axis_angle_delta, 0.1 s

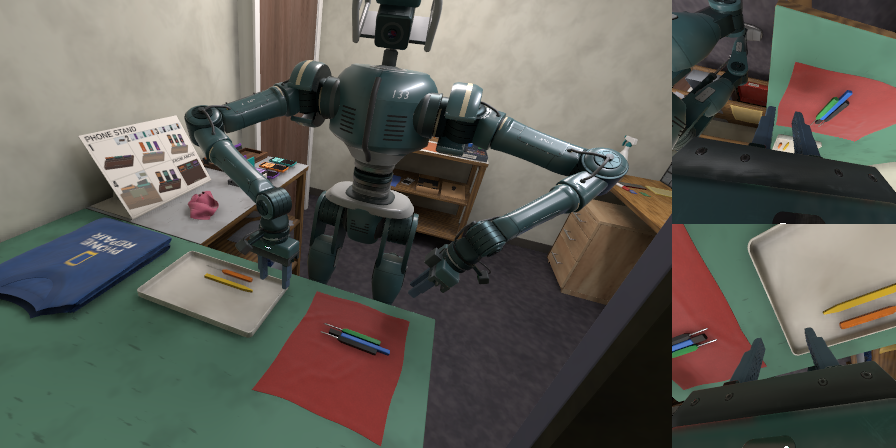R 423 -114 886, 0 2 -100, -12 -99 -2, 57. L 321 219 911, -1 -51 -86, 100 0 -1, 24. Base. Camera 979 195 1417, -83 -25 -49, -35 93 11

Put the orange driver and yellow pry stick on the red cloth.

right position: -0.6 -5.7 0.6; rotation: -0.01 0.02 -1.00 23.5
left position: 0.0 0.0 0.0; rotation: 0.48 -0.55 0.68 0.1
